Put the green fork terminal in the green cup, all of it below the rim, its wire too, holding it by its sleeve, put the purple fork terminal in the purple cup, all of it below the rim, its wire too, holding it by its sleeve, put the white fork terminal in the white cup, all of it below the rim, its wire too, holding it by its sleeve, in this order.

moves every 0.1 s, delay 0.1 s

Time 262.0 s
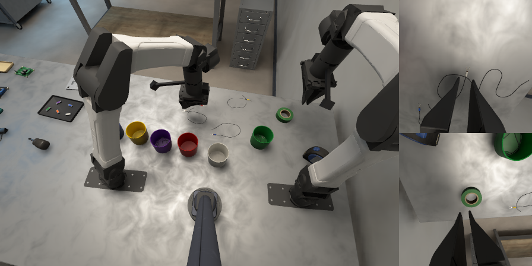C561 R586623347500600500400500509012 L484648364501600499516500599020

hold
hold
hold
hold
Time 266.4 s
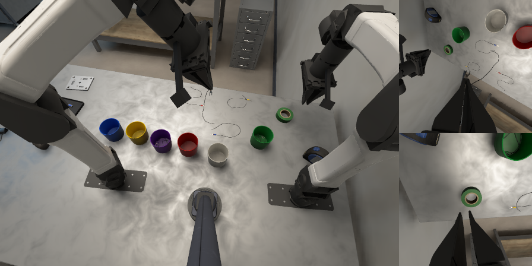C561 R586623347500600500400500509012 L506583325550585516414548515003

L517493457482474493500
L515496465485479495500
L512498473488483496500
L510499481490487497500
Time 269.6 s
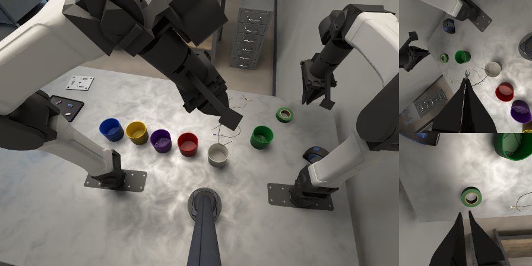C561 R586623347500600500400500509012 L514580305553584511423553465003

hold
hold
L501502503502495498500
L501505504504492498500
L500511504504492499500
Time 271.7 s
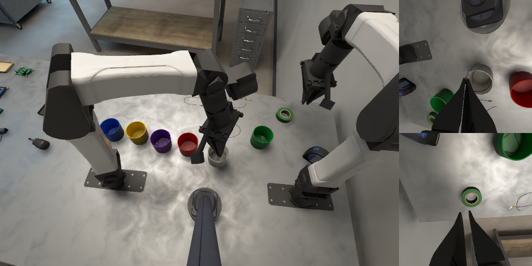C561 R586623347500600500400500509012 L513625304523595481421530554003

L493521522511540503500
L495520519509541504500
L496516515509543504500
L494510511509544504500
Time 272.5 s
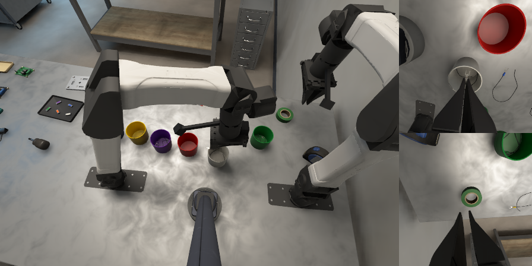C561 R586623347500600500400500509012 L508635315499600493523507597003

L522506500497551498500
L522506489494551495500
L515505481491549492500
L505505487489546489500
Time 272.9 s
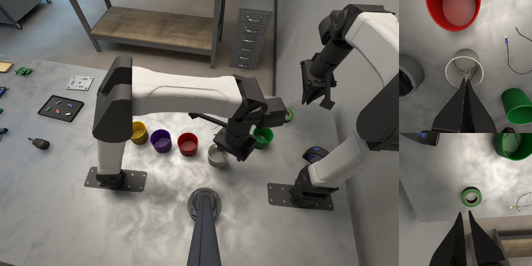C561 R586623347500600500400500509012 L515637314498599489572509569003

L497503497488542487500
L496502502491528490500
hold
hold
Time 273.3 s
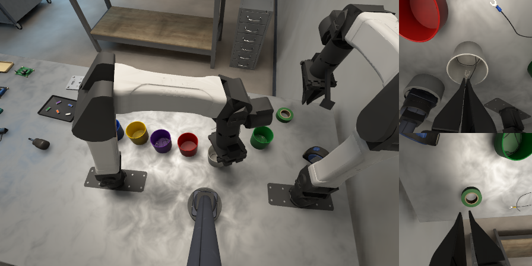C561 R586623347500600500400500509012 L514638312503597476596504528003

L500499500500501500500
L500499499
hold
L500500500
L501503502
L501508503
L500516504
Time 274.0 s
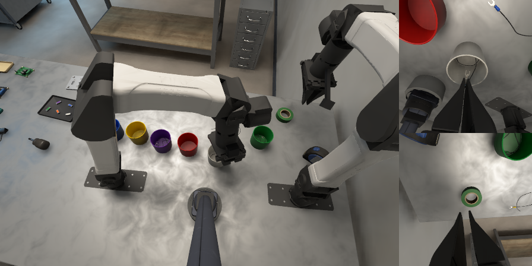C561 R586623347500600500400500509012 L514639313503597476596504527003

L499522505
L499524505
L499523505500500500510
L499516504
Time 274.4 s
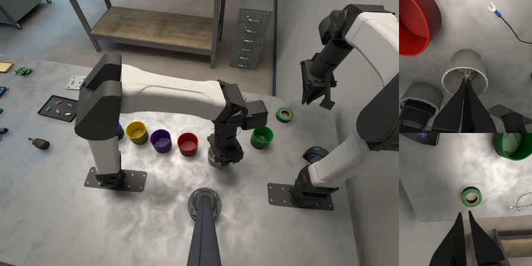C561 R586623347500600500400500509012 L514646314503597476596504527004

hold
hold
hold
hold
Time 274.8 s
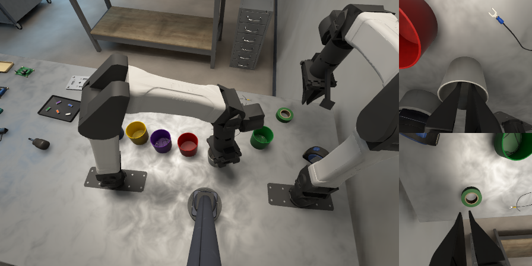C561 R586623347500600500400500509012 L514649315503597476596504528013

hold
hold
hold
L501493498
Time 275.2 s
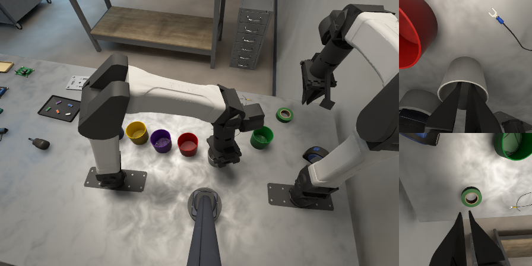C561 R586623347500600500400500509012 L514649315503597476596504528013

L502484496
L502472496
L502465496500500499500
L500465499503499499500
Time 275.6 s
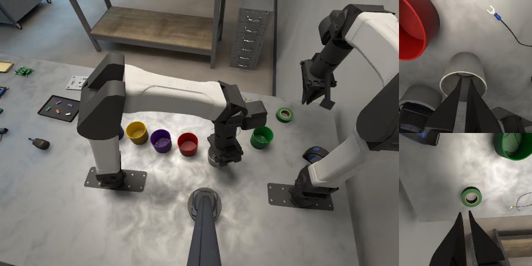C561 R586623347500600500400500509012 L514644314503597476596504527013

R501500501500501500540 L498468503506498498540
R501500501500501500540 L493466512508494499540
R501500501500500500540 L488462521508491499531
R500500500500500500518 L482461530508487499500
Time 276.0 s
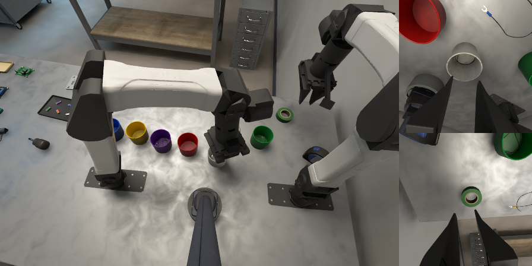C561 R586623347500600500400500509052 L513630316506598483595500531060

L477464537508484499500
L478471534508485499500
L482479525507488499500
L488487515505492499500
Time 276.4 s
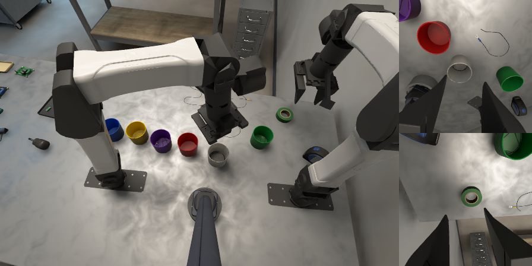C561 R586623347500600500400500509060 L506618328509599494588494547060

hold
hold
hold
hold
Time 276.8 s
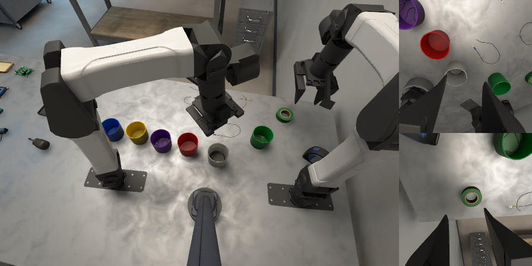C561 R586623347500600500400500509060 L505616331510599498585492551060

hold
hold
hold
hold
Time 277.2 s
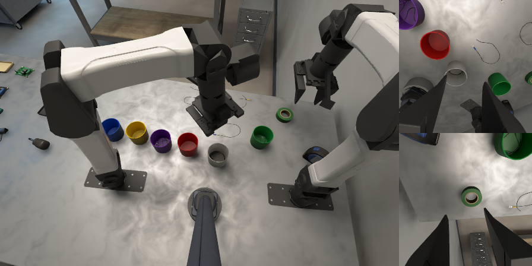C561 R586623347500600500400500509060 L505616331510599498585492551060

hold
hold
hold
hold
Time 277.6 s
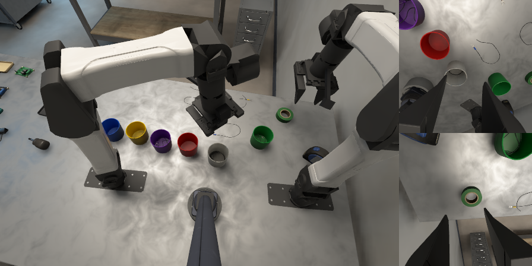C561 R586623347500600500400500509060 L505616331510599498585492551060

done
